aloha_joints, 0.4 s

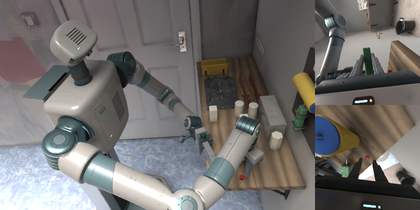R joints 72 10 -74 82 -110 100 17, 636 19 68, 0 0 -100, 78 -63 0, 40. L joints 10 33 -40 121 60 -15 -117, 530 -7 101, 54 -84 1, 0 -1 -100, 29. Torso joints 737. Base. Camera 616 -579 997, -33 66 -67, 94 30 -16
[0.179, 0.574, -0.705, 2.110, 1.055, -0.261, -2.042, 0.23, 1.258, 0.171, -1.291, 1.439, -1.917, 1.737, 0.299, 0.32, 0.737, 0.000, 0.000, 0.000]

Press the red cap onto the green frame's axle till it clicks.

[0.179, 0.574, -0.704, 2.111, 1.054, -0.260, -2.042, 0.15, 1.202, 0.164, -1.334, 1.396, -1.968, 1.672, 0.273, 0.32, 0.737, 0.000, 0.000, 0.000]
